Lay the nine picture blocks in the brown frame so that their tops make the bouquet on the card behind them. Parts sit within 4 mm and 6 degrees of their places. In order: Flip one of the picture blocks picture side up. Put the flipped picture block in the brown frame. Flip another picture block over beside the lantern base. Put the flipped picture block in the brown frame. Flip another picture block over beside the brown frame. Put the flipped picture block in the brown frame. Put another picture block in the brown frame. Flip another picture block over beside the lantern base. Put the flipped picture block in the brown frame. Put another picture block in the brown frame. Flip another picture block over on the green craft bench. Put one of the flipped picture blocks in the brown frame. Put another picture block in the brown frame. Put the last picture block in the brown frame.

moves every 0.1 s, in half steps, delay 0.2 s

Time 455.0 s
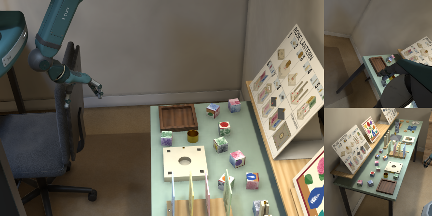C537 R423723565500600500585500552096t515488623i521606624m504606625e436593569

hold
Rm500498500
Ri498500500m500481499
Ri496500500m500456485
Ri495500500m501446462
Rm502460457
Ri498500500m502484470
Rm501496488
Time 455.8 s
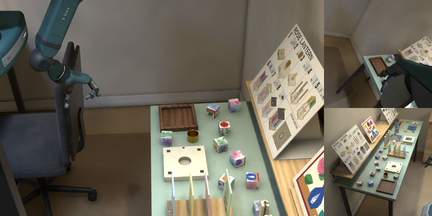C537 R423723565500600500585500552076t515488623i517605624m505552598e436593569

Rm500499494
Rm500500495
B504500505
B513500518
B526501535
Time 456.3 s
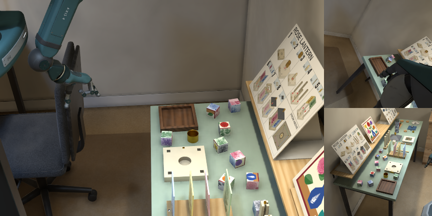C537 R423723565500600500585500552072t515488623i516605624m506544575e436593569

B537502550
B545502560
B549503564
R499500502 B550503566
R499500502 B545503559
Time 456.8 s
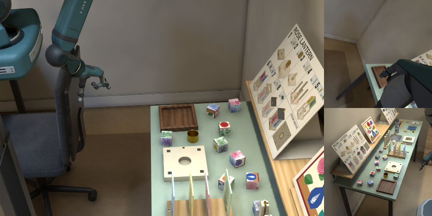C537 R434723577500600500576500565072t515488623i515606624m506544574e445593581

B537502548
B527501533
B515501517
hold
R499498496
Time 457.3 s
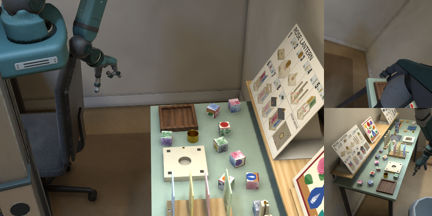C537 R443724592499600500562500578072t515488623i515606624m506544574e454593600

hold
hold
R506498501t500501500i500499500 B500500500
R521486503500506500500t500512501i500489501
R544472504498514500500t500514501i500487501
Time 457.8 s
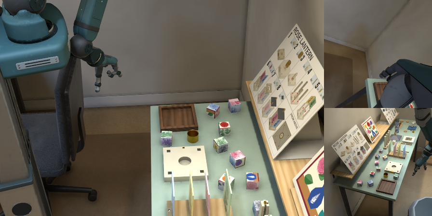C537 R443723592500600500562500578072t515488623i516605624m506544574e455593600

R574460500499520502500t500514501i500485501
R598452495498526500500t500506500i500497500
R606450487498528500500t500509501i500490501m500500499
R608450480498528500500t500505500i500495500m500499500
R608452472498528500500t500510500i500490500m500500499
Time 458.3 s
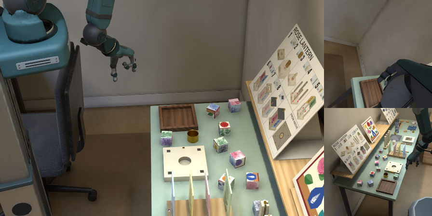C537 R461714592499600499575501566047t515504624i516590625m506544574e459578588

R606454462498528500500t500501500i499500500m500500501
R604456452498528500500t500499500
R604456446498528500500i500503500
R598458439498526500500
R595462432498526500500
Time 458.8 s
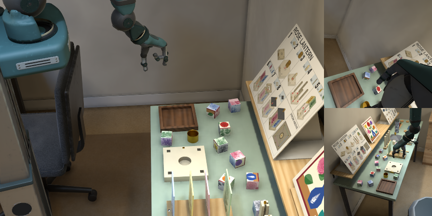C537 R489701583497600499589503545039t515510625i515584626m506544574e462561567

R591466424498526500500
R586468421498524500500
R578474421498522500500
R566482424498520500500
R545492442498514500500
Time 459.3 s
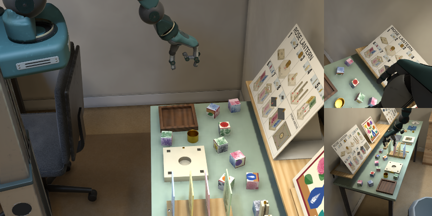C537 R516691563495600499598505520040t515509625i515584626m506544574e462554548

R526502463500508500500
R514504480
hold
R499502496500500500500
hold
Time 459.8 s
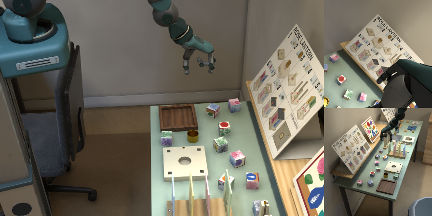C537 R523690555494600499599506513040t515509625i515584626m506544574e464555543

hold
hold
R500502500
R500508500e500510500
R500520500e498520500
R500530500e498530500
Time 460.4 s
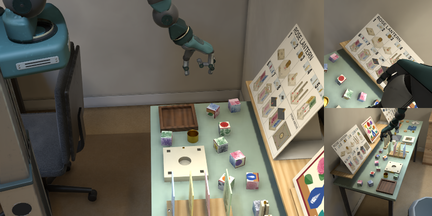C537 R523691554494600499599506513040t515509625i515584626m506544574e464555543

R500538500e500538500
R500546500e504544501
R500552500e508548500
R500546500e504544501
R500540500e500540500
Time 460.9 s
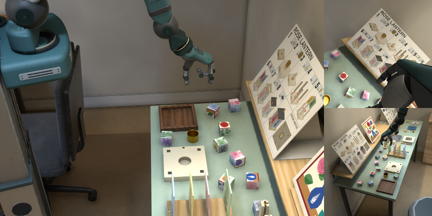C537 R523702554494600499599506513040t515509625i515584626m506544574e464564543

R500538500e500540500
R500538500e498538500
R500540500e500540500
R500538500e500540500
R500536500e498538500
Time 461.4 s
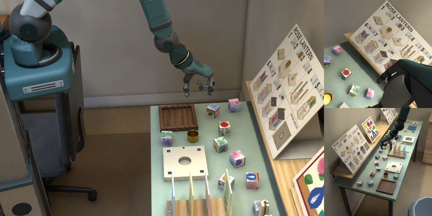C537 R523713554494600499599506513040t515509625i515584626m506544574e465576543

R500540500e500540500
R500540500e500540500
R500540500e500540500
R500542500e500540500
R500540500e500542500
